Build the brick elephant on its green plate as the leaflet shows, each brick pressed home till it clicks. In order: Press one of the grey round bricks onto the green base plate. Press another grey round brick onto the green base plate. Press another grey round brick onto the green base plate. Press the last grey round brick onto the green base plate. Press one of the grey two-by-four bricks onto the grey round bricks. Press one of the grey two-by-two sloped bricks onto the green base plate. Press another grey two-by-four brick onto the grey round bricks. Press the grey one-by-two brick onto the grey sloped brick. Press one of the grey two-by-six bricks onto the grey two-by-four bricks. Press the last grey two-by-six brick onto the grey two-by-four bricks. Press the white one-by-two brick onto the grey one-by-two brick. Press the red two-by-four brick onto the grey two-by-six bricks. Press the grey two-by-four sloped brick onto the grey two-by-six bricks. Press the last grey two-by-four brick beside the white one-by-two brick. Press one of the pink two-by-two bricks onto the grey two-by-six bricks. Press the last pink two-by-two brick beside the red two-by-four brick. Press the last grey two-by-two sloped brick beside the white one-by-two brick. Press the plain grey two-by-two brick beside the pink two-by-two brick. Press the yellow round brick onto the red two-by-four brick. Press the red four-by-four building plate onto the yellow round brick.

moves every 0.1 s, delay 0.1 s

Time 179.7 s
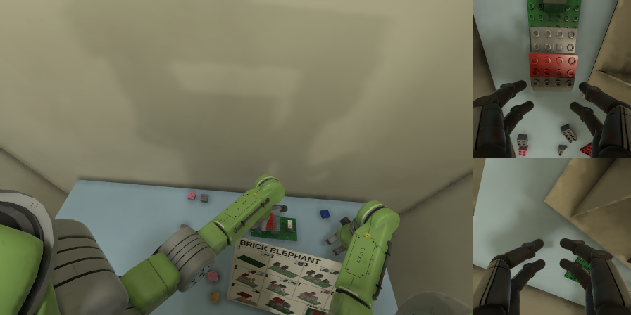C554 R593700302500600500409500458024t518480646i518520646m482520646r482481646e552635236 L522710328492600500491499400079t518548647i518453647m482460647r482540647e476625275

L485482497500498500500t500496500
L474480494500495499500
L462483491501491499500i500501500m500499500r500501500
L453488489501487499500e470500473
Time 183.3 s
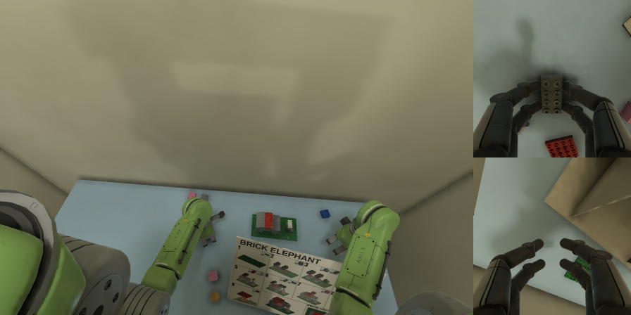C554 R593700302500600500409500458024t518480646i518520646m482520646r482481646e553635237 L471727317500600500546500411029t518522647i518477647m482477647r482522647e455630250

L504477500500501500500t500476489i500532485m500531485r500469485
L508468500500503500500t500472486i500538480m500537480r500463480
L516461501500506500500r500464481
L527458502500509500500
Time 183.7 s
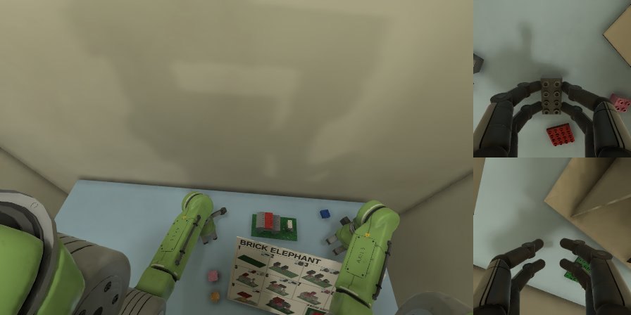C554 R594700302500600500409500458024t518480646i518520646m482520646r482481646e553635237 L473716317500600500543500410025t518519646i518478646m482479646r482520646e455626248

L537463503499510500500r500465482
L545471504499511500500t500474488
L551480505499511500500
L554488505499511500500
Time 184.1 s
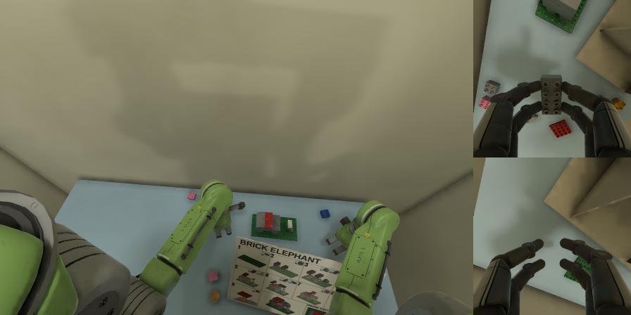C554 R594700302500600500409500458024t518480646i518520646m482520646r482481646e553635237 L490701319499600501528501404025t518519646i518478646m482479646r482520646e455622251

L555494505499511499500
L555497505500510499500
L556499505500510499500
L556500505500511499500
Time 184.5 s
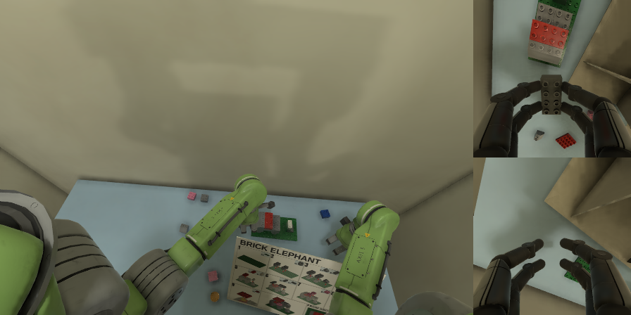C554 R593700302500600500409500458024t518480646i518520646m482520646r482481646e553635236 L514699321499600500513500401025t518519646i518478646m482479646r482520646e463621263

L555501504500511499500
L554503504500510499500
L549505504500509499500
L542506504500508499500
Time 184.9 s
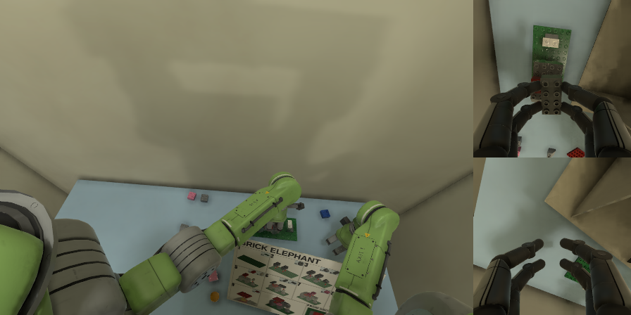C554 R593700302500600500409500458024t518480646i518520646m482520646r482481646e552635236 L538700324499600500497500400025t518519646i518478646m482479646r482520646e479620274

L531507502500506499500
L518508501
L508506500
L502502500
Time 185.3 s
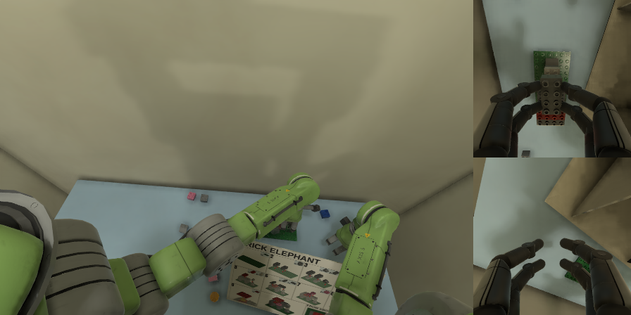C554 R593700301500600500409500458024t518480646i518520646m482520646r482481646e552635236 L549704325498600500491499400025t518519646i518478646m482479646r482520646e490619280

hold
hold
L499502499501501498500
L499505499501503497500
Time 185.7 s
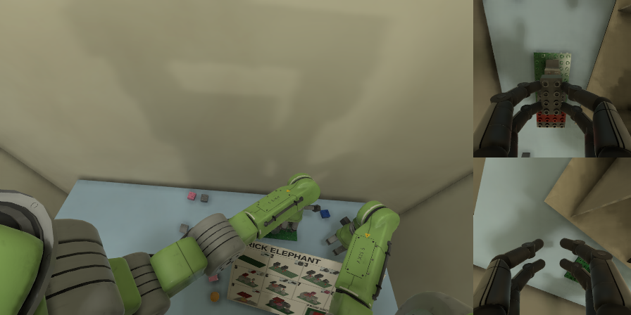C554 R593700302500600500409500458024t518480646i518520646m482520646r482481646e552635236 L550704325500600500490500400025t518519646i518478646m482479646r482520646e491619281

L498508499
L498510499500501499500
L499510499
L499508499
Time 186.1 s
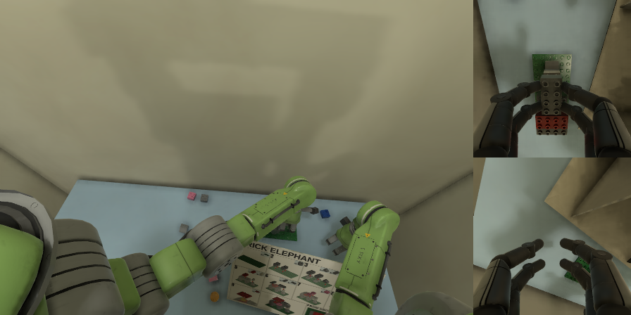C554 R593700302500600500409500458024t518480646i518520646m482520646r482481646e552635236 L550708325502600500488501401025t518519646i518478646m482479646r482520646e490621280

L499506499
L499503499
L499502499
hold
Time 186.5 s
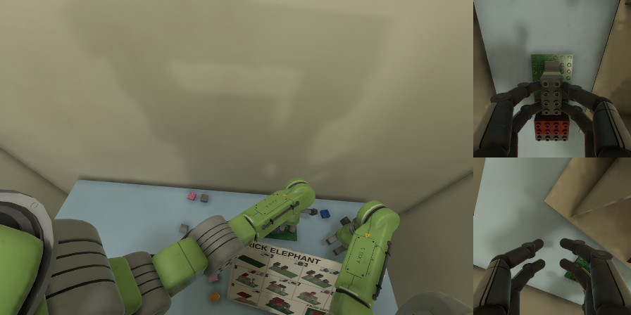C554 R593700302500600500409500458024t518480646i518520646m482520646r482481646e552635236 L550711325502600500488501401025t518519646i518478646m482479646r482520645e491621280

hold
L499499499500500499500
L498499499
L498500499501500499500
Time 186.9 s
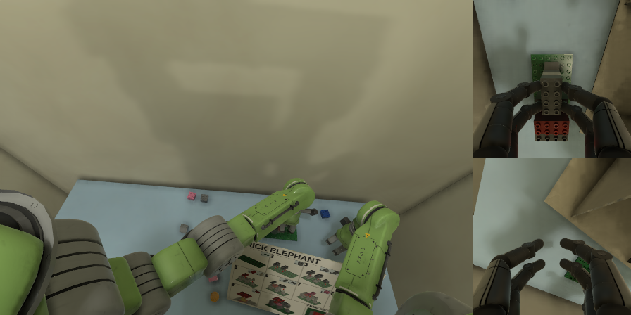C554 R593700302500600500409500458024t518480646i518520646m482520646r482481646e552635236 L550711325503600500488501401025t518519646i518478646m482479646r482520646e491621280

L498500499
L499500499
L500501499
L499503499
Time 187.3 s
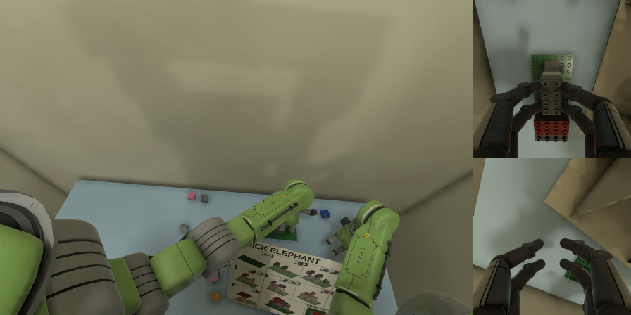C554 R593700302500600500409500458024t518480646i518520646m482520646r482481646e552635236 L550711325503600501488502401025t518519646i518478646m482479646r482520645e490622280

L498506498
L497510498
L496514497
hold
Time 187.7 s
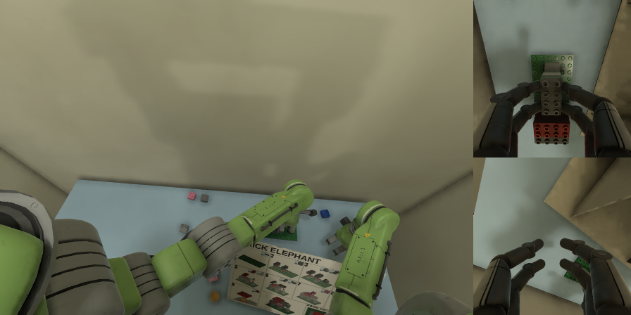C554 R593700302500600500409500458024t518480646i518520646m482520646r482481646e553635237 L550712325504600502488502401025t518519646i518478646m482479645r482520645e490622280

hold
L497508498
L497504498
L498502499
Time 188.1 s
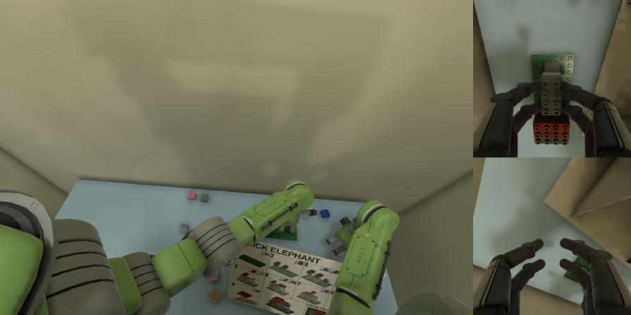C554 R593700302500600500409500458024t518480646i518520646m482520646r482481646e553635237 L550712325503600502488502401025t518519646i518478646m482479645r482520645e491622281

L498500499
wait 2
L499500499t500480491i500529487m500529488r500472488
Lt500493498i500511497m500510497r500490497
Lt500501500i500499500m500500501r500500501
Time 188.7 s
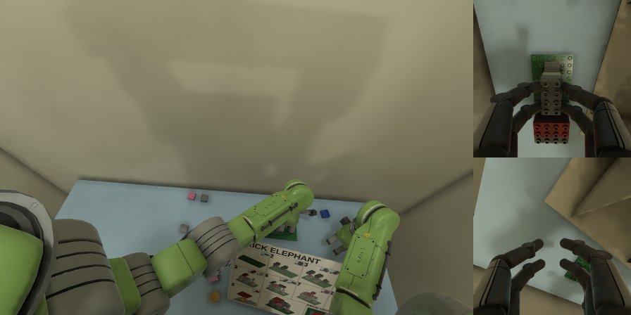C554 R593700302500600500409500458024t518480646i518520646m482520646r482481646e552635236 L550712325503600501488502401026t518519646i518477646m482478646r482520645e490622280

L499499499t500501500m500499500r500501500
L499498499t500502500i500499500m500499500r500501500
L498496499i500499499m500499499r500502499
L495491500500501500500t500506500i500495500m500495500r500505500e494502498
L490487501500504500500t500512500i500490500m500488500r500512500
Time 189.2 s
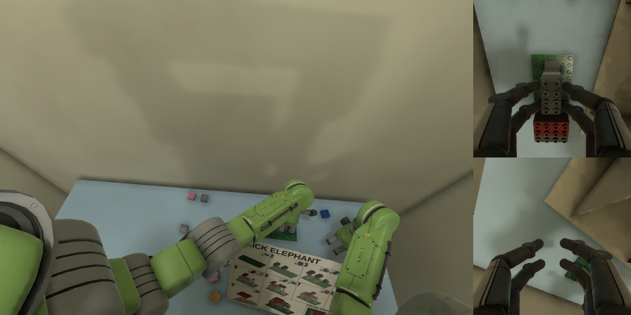C554 R593700302500600500409500458024t518480646i518520646m482520646r482481646e552635236 L549711324503600501488502401031t518522646i518475646m482476646r482523646e490622280

L479485501500508500500t500516500i500485500m500484500r500516501
L468485502500511500500t500512500i500489500m500489500
L458486502500514501500
L451488503500517501500r500503500
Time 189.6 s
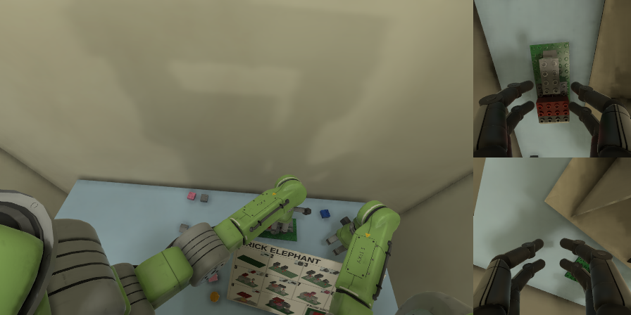C554 R593700302500600500409500458024t518480646i518520646m482520646r482481646e552635236 L541705325503600501477502403060t518538646i518462646m482462646r482537646e482623276

L447493502500518501500
L446498500500518501500
L446504497500518501500
L447509495500518501500
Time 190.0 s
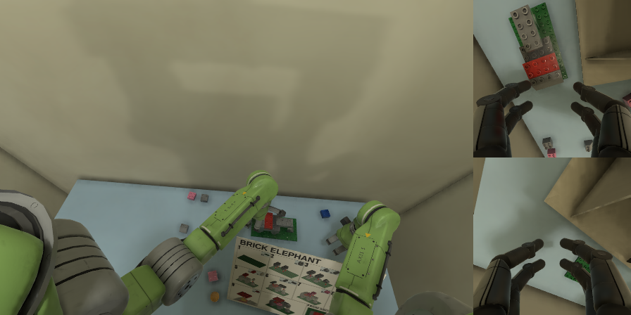C554 R593700302500600500409500458024t518480646i518520646m482520646r482481646e553635236 L519701326503600501453502412064t518540646i518460646m482461646r482540646e468624268

L448514492501518502500
L450518488501518502500
L454521482500518501500
L458522476500518501500
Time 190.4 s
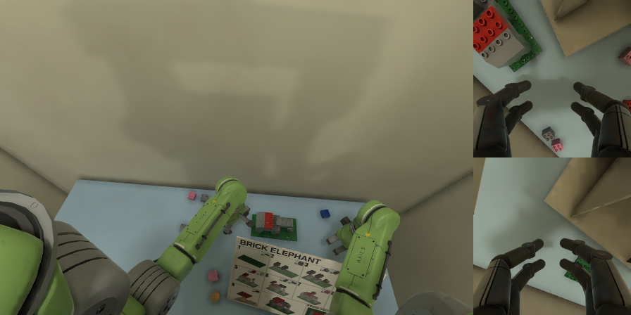C554 R593700302500600500409500458024t518480646i518520646m482520646r482481646e553635236 L497707323502600501430502428064t518540646i518460646m482460646r482540646e458627257

L464520467501517501500
L471516460501517501500
Re500499500 L479512454501518501500e481499460
L487509450500517501500
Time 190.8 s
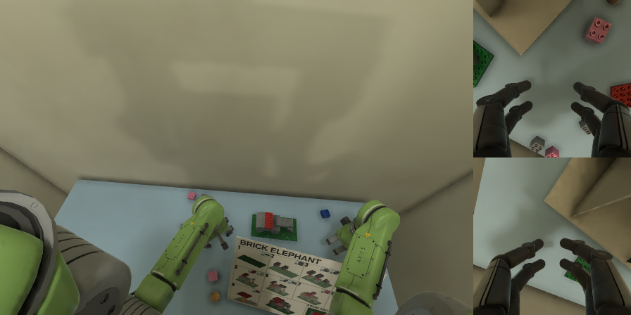C554 R594700302500600500409500458024t518480646i518520646m482520646r482481646e553635236 L481715309502600500414502449064t518540646i518460646m482460646r482540646e451628242

L494506454500515501500
L499504462500513501500
L501503473500509500500
L501503482499506500500
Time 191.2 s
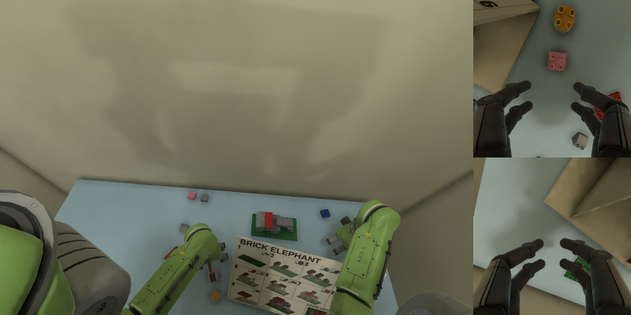C554 R594700302500600500409500458024t518480646i518520646m482520646r482481646e553635237 L478718290500600501404500471064t518540646i518460646m482460646r482540646e441624230

L500502491499503500500
hold
hold
Le495517493
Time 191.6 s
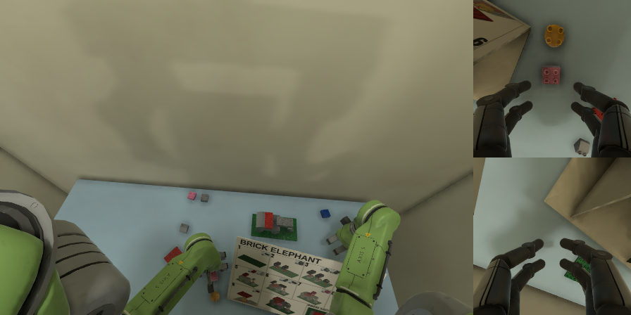C554 R594700302500600500409500458024t518480646i518520646m482520646r482481646e553635237 L478719285500600500403500476064t518540646i518460646m482460646r482540646e438623228

hold
L501500500
hold
hold
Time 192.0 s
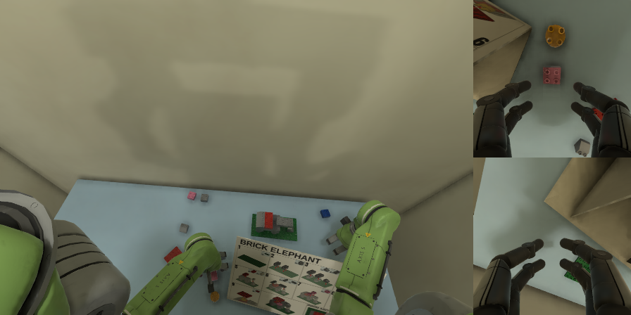C554 R594700302500600500409500458024t518480646i518520646m482520646r482481646e553635237 L479719285501600500403501476064t518540646i518460646m482460646r482540646e438623228

hold
Re500494500 L501506501t500494500i500506500m500505500r500494500
L501512501t500489500i500511500m500511500r500489500
L500516501t500488500i500512500m500512500r500488500
L500517501t500488500i500512500m500512500r500488500
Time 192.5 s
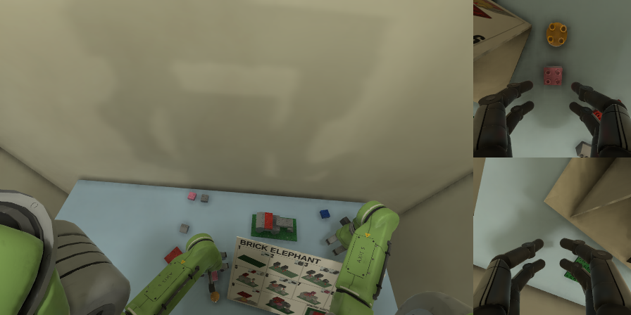C554 R594701302500600500409500458024t518480646i518520646m482520646r482481646e553634237 L479722286501600500403500476053t518534647i518465647m482465646r482535647e439625230

L500512501t500489500i500512500m500511500r500488500
L500507500t500497499i500505499m500505499r500495499
L500503499t500489496i500517494m500517495r500483494
Lt500479491i500530487m500528488r500472487
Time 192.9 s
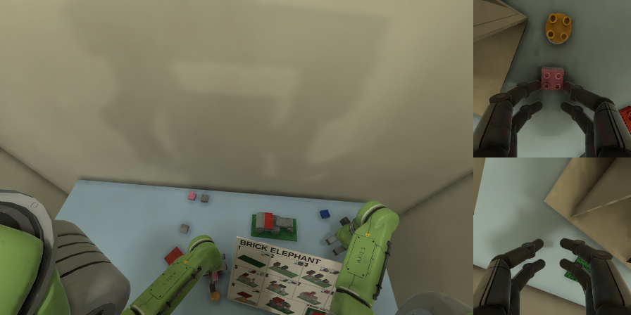C554 R594701302500600500409500458024t518480646i518520646m482520646r482481646e553634237 L479728286501600500403500476030t518522647i518477647m482478646r482522646e440628231

Lt500474488i500536482m500532483r500468483
Lm500520488r500480489
L500499501t501473488i500536482m500518490r500482491
L501496505500501500500i500537482m500519490
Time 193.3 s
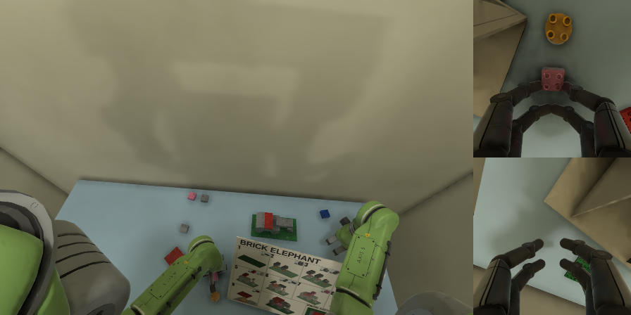C554 R594701302500600500409500458024t518480646i518520646m482520646r482481646e553634237 L479728286501600500403500476025t518520645i518479645m482494640r482505639e440628231

Re500499500 L502493512e505506502
L504489520500502500500e509507506
L506485527500503500500e513505512
L509481535500504501500e517504520
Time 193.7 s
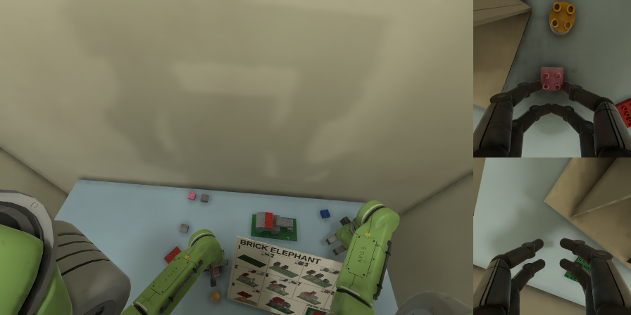C554 R594700302500600500409500458024t518480646i518520646m482520646r482481646e553634237 L480725291501600500402501478025t519519645i518478646m482494641r482505640e442629233

L511479540500504501500e519504526
L515478542500505500500e519504530
L519478542500505500500i500538480r500481489e519503533
L523477538500505500500e519501535
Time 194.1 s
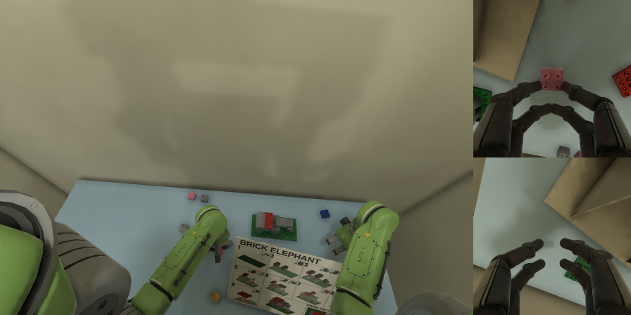C554 R594701302500600500409500458024t518480646i518520646m482520646r482481646e553634237 L485716308500600500401500484025t519519645i518478646m482495641r482505640e450631243

L529476535500505500500e519499535
L534478529500505500500
L538479525500505500500
L542483522500505500500
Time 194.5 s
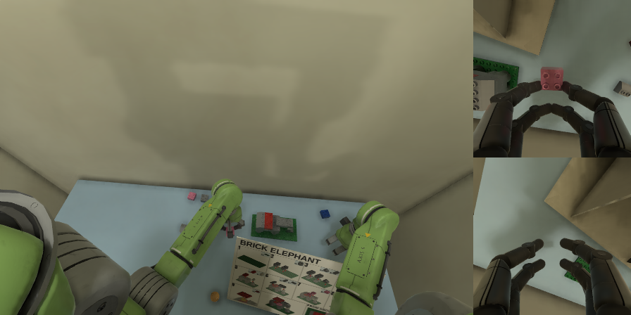C554 R594701302500600500409500458024t518480646i518520646m482520646r482481646e553634236 L497707323500600500400500492025t519519645i518478646m482494641r482505640e458631258

L545488519500504500500
L547493517500504500500
L547498515500505499500
L547502514500505499500t499475488i501538480
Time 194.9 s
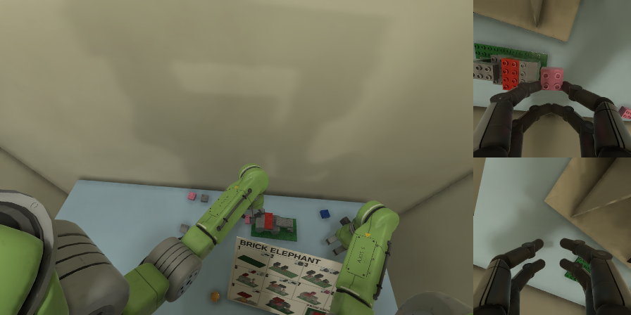C554 R593701302500600500409500458024t518480646i518520646m482520646r482481646e553634236 L516701332499600499400499499025t519519645i518478646m482494641r482505640e470628272

L546503513500505499500i501538480
L540504511i501538480
L532505509501501499500i501538480
L522504506i501538481
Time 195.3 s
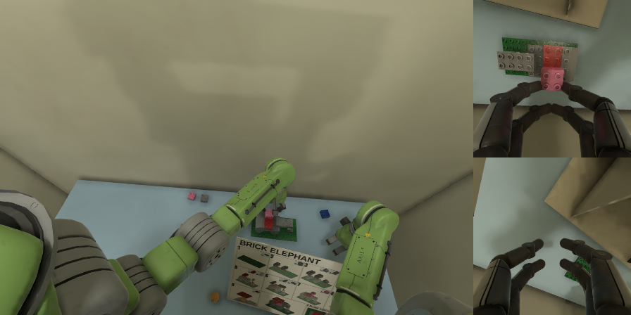C554 R593701301500600500409500458024t518480646i518520646m482520646r482481646e552634236 L536703338499600499400499505025t518519645i518478646m482494641r482505640e485624284

L514503503i501538481
L506502501i501538480
L501500500i501538480
Li501538480
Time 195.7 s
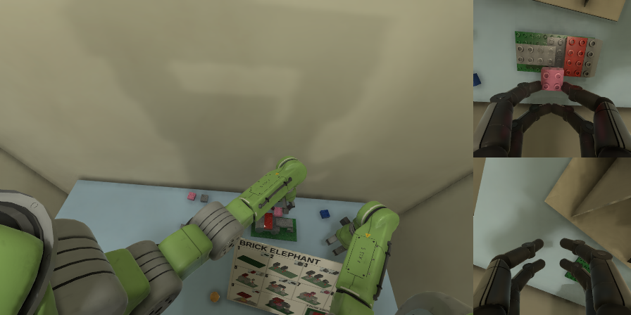C554 R593701301500600500409500458024t518480646i518520646m482520646r482481646e552634236 L544705341499600499400500506025t518519645i518478646m482494641r482505640e491621288

Li501538481
Li501538481
Li501538480
L498499499i501538480
Li501538480
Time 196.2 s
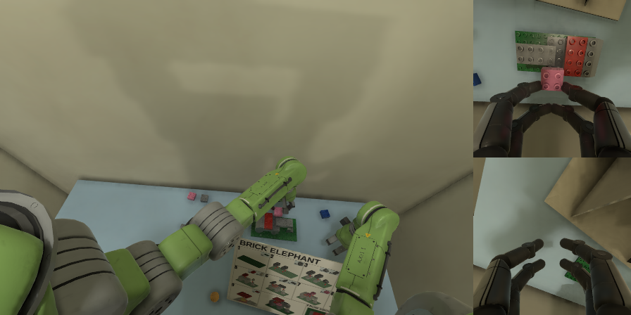C554 R593701301500600500409500458024t518480646i518520646m482520646r482481646e552634236 L544705341500600500400500506025t518519645i518478646m482494641r482505640e491621288

L498499499i501538480
Li501538480
Li501538480
Li501538480
L499501500500501499500i501538480
L499503501i501538480
